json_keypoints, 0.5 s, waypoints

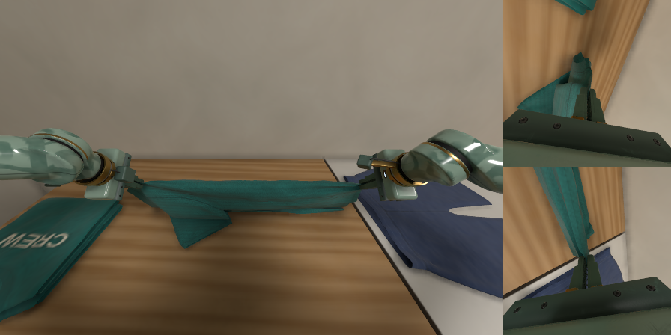R 576 -318 166, 62 0 -79, 79 -1 62, 4. L 575 319 168, 62 -1 -79, 79 0 62, 4. Base. Head 0 34. Camera 205 0 476, 83 0 -56, 0 -100 0
{"right": {"points": [501.6, -318.3, 260.8, 566.2, -317.6, 159.0, 585.3, -317.8, 173.9]}, "left": {"points": [501.2, 320.0, 262.7, 584.7, 318.9, 175.8, 566.1, 318.9, 161.1]}, "base": [0.0, 0.0, 0.000], "head": [0.000, 0.599]}

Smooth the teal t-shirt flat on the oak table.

{"right": {"points": [485.9, -318.2, 245.3, 550.8, -317.6, 143.6, 570.7, -317.8, 159.4]}, "left": {"points": [485.5, 320.5, 247.2, 568.2, 319.0, 159.7, 552.6, 318.9, 147.2]}, "base": [0.4, 0.0, 0.000]}
